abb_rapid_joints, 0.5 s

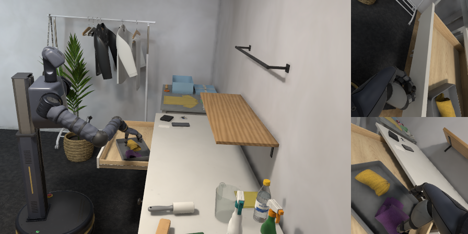R joints 62 22 -85 99 27 -65 61, 549 4 127, 9 4 -99, 91 40 10, 88, tips 15 -4 125, 21 98 126, 4 102 125, -13 99 122, -28 100 105. L joints -42 13 1 120 -13 -32 152, 357 272 30, 89 -36 -29, -7 -72 69, 17, tips 15 -32 123, 21 -62 124, 3 -64 124, -13 -62 122, -27 -63 110. Torso joints 651. Base. Camera 442 -1902 1042, 19 92 -35, 98 -18 6
T_ROB_R: MoveAbsJ [62.0,22.4,-85.3,98.6,26.7,-64.7,60.8], vmax, fine, tool0;
T_ROB_R: g_MoveTo 88.4;
T_ROB_R: Set_thumb [14.9,-3.6,125.2];
T_ROB_R: Set_index [21.2,98.0,125.9];
T_ROB_R: Set_middle [3.6,101.5,125.4];
T_ROB_R: Set_ring [-12.5,99.4,121.9];
T_ROB_R: Set_little [-28.1,99.9,104.7];
T_ROB_L: MoveAbsJ [-41.6,13.3,1.1,120.1,-13.0,-31.6,152.3], vmax, fine, tool0;
T_ROB_L: g_MoveTo 16.6;
T_ROB_L: Set_thumb [15.2,-31.5,122.8];
T_ROB_L: Set_index [20.7,-62.3,124.1];
T_ROB_L: Set_middle [3.5,-63.9,124.3];
T_ROB_L: Set_ring [-12.9,-61.7,122.0];
T_ROB_L: Set_little [-27.1,-63.4,109.6];
Set_torso [651.4];
Set_base [0.0,0.0,0.0];

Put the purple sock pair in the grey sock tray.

T_ROB_R: MoveAbsJ [60.4,22.7,-85.6,99.8,24.6,-65.3,62.3], vmax, fine, tool0;
T_ROB_R: g_MoveTo 74.8;
T_ROB_R: Set_thumb [15.0,3.3,124.4];
T_ROB_R: Set_index [21.1,90.0,125.4];
T_ROB_R: Set_middle [3.6,91.8,125.4];
T_ROB_R: Set_ring [-12.5,92.0,121.8];
T_ROB_R: Set_little [-28.0,94.1,107.6];
T_ROB_L: MoveAbsJ [-41.8,14.0,1.2,120.0,-12.5,-31.6,152.4], vmax, fine, tool0;
T_ROB_L: g_MoveTo 1.3;
T_ROB_L: Set_thumb [17.8,-64.6,107.8];
T_ROB_L: Set_index [20.2,-50.2,121.1];
T_ROB_L: Set_middle [4.7,-48.1,114.5];
Set_base [0.0,0.1,0.0];
